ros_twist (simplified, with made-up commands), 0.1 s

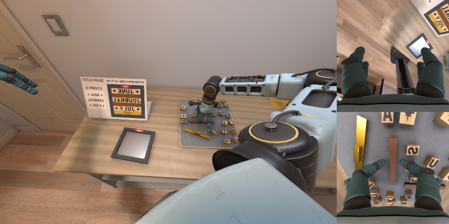R 340 -443 53, 0 1 -100, 79 -62 0, 27, tips 19 -22 131, 19 21 131, -19 94 114, -19 -94 114. L 564 169 381, 0 0 -100, 0 -100 0, 112, tips 19 66 131, 19 -66 131, -19 -66 131, -19 66 131. Base. Head -36 50. Camera 116 -47 600, 52 -38 -77, -59 -81 0

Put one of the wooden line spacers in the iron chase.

right_twist: {linear: {x: -0.004, y: -0.006, z: -0.069}, angular: {x: 0.00, y: 0.00, z: 0.00}}
right_gripper: {position: 0.027}
right_thumb: {thumb_x: 0.000, thumb_y: 0.000, thumb_z: 0.000}
right_index: {index_x: 0.000, index_y: 0.000, index_z: 0.000}
right_middle: {middle_x: 0.000, middle_y: 0.000, middle_z: 0.000}
right_ring: {ring_x: 0.000, ring_y: 0.000, ring_z: 0.000}
left_twist: {linear: {x: 0.000, y: 0.000, z: 0.000}, angular: {x: 0.00, y: 0.00, z: 0.00}}
left_gripper: {position: 0.112}
left_thumb: {thumb_x: 0.000, thumb_y: 0.000, thumb_z: 0.000}
left_index: {index_x: 0.000, index_y: 0.000, index_z: 0.000}
left_middle: {middle_x: 0.000, middle_y: 0.000, middle_z: 0.000}
left_ring: {ring_x: 0.000, ring_y: 0.000, ring_z: 0.000}
cmd_vel: {linear: {x: 0.000, y: 0.000}, angular: {z: 0.00}}
head: {pan: 0.00, tilt: 0.00}
